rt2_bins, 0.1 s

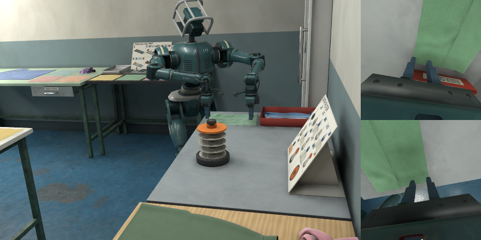R 474 -59 47, 0 0 -100, 86 -50 0, 28. L 600 151 48, 0 -1 -100, -86 52 -1, 28. Base. Camera 2468 -714 712, -92 23 -31, 26 96 -6

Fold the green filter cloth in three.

0 128 128 128 128 128 128 190 128 128 128 128 128 128 190 128 128 128
